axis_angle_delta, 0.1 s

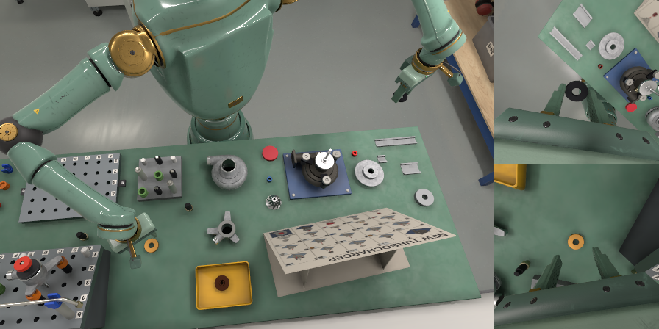R 368 -474 96, -1 0 -100, 0 -100 0, 58. L 480 375 254, -1 0 -100, 1 -100 0, 40. Base. Camera 683 -345 1014, -33 25 -91, 58 81 1

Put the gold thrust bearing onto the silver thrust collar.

right position: 0.0 -0.1 -3.1; rotation: -0.31 -0.91 -0.27 0.3
left position: 0.0 0.0 0.0; rotation: -0.12 -0.99 0.09 0.1; gripper: 2.9
base: 0.0 0.0 0.0
